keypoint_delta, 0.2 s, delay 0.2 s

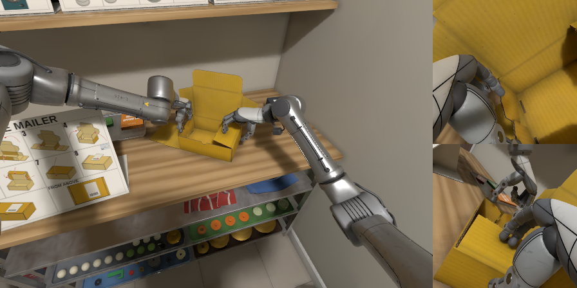R 69 496 564, -32 94 11, -86 -34 38, 58, tips 12 13 134, 26 88 135, 6 87 135, -11 43 72. L -128 503 640, -1 100 0, -27 0 -96, 46, tips 12 -8 133, 16 -94 134, 6 -47 81, -11 -43 72. Base. Head 5 44. Camera 587, 0 70 72, 100 0 0

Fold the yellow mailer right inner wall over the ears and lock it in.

R494525506468488517536516482t502533494i498481498m500485497r500500497 L497517498500500495503500506t499504500i501497500m500500500r500500500 B500500500
